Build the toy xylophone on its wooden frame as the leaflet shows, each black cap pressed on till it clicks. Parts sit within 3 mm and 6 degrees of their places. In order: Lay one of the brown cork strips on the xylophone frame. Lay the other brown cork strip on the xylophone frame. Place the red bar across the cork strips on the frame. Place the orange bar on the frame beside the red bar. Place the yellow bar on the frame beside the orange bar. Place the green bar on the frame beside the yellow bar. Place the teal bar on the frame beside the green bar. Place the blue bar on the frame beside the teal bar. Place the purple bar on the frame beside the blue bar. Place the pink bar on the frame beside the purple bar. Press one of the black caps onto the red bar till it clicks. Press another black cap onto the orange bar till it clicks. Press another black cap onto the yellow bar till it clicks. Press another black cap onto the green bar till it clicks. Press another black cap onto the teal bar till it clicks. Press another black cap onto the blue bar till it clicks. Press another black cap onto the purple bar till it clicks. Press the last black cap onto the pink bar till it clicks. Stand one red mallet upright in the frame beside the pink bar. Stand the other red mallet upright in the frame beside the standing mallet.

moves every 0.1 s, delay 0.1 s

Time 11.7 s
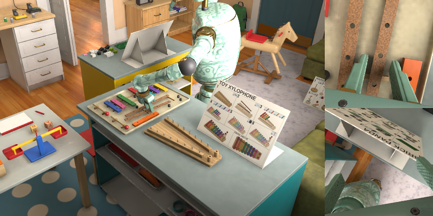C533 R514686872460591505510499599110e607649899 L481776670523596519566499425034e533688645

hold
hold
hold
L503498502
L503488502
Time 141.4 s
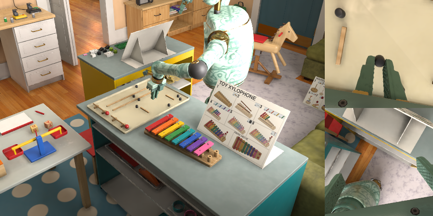C533 R531686856460591505511499599110e625647881 L487764680486598515571500570014e548685629

L511495448
L519493451
L527489454500499500500
L533487459
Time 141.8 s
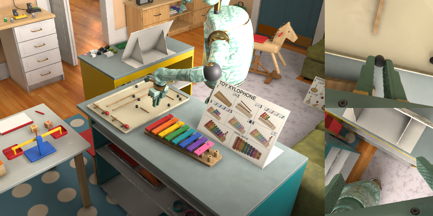C533 R531686856460591505511499599110e625647881 L491761657485598515571500570014e565685623

Re483483499 L537487465e540505498
L535490472e532507500
L527496481
L518501489
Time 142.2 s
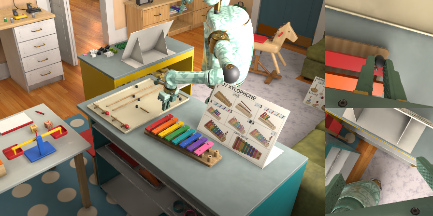C533 R531686856460591505511499599110e625647881 L504756641484598515570500571014e586687622

hold
L503501501
hold
hold
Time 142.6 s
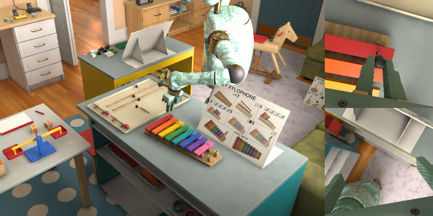C533 R531686856460591505511499599110e625647881 L508756637485598515570500571014e590687622

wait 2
L501500504
hold
L502499503
hold
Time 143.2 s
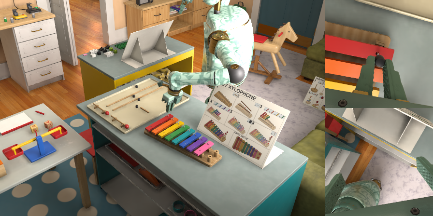C533 R531686856460591505511499599110e625647881 L508756638485598515570500571014e590687622

L502500502
L502502502
L501507502
L500512502499500499500
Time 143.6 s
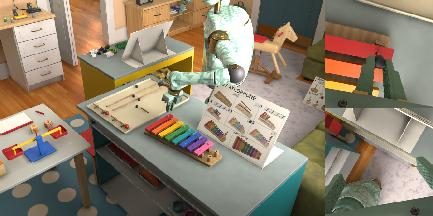C533 R531686856460591505511499599110e625647881 L508756638485598515570500571014e590687622

L500514503
L501513503
L502510502
L502507502500500499500
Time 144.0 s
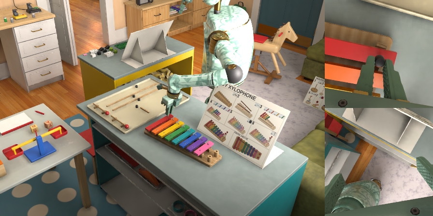C533 R531686856460591505511499599110e625647881 L508762638486598514570500571014e587686622

L502508503
L502509503
L502508502
L503507502
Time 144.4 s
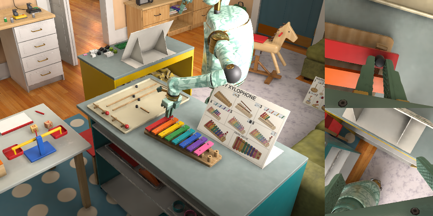C533 R531686856460591505511499599110e625647881 L508765638487598514570499571014e586686622

L503508502
L503509502
L503506502
L503503501
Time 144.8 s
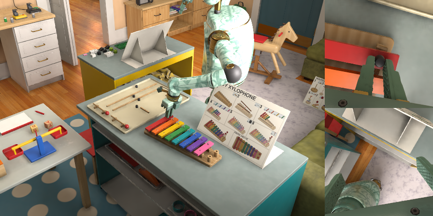C533 R531686856460591505511499599110e625647881 L508765638486598514570500571014e586686622

L503502502
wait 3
L502500502500500500500
hold
hold
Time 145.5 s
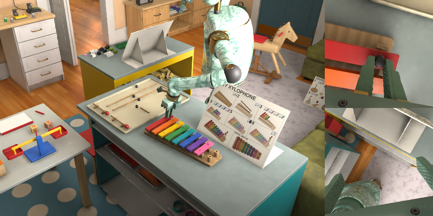C533 R531686856460591505511499599110e625647881 L508765638486598515570499571014e586686622

hold
L502500501500500500512
hold
hold
hold
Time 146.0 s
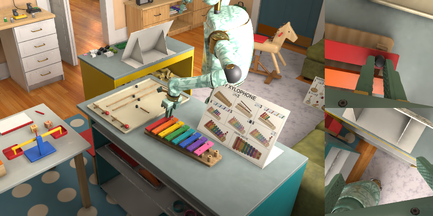C533 R531686856460591505511499599110e625647881 L508765638486598515570499571014e586686622

hold
hold
L502499503
L501491504
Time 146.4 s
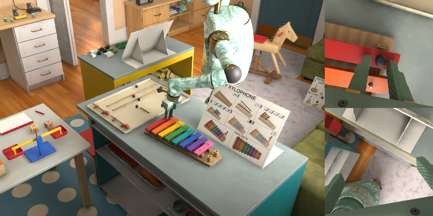C533 R531686856460591505511499599110e625647881 L508765638486598515570499571026e586686622

L500482505
L491481517
L479484532501500500500
L470490542502500501500
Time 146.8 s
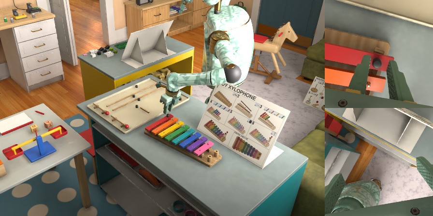C533 R531686856460591505511499599110e625647881 L504759642486598515570500571026e586686622

L467495545503501503500
L467499545503501504500
L468500545504500504500
L469501546504500504500
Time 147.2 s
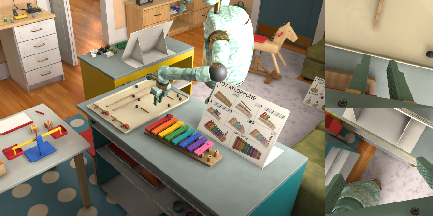C533 R531686856460591505511499599110e625647881 L492757657483597518571500571026e569684623

L469501548504501504500
L471501549503501504500e456498515
L473501550503501504500e457498518
L476501550504500504500
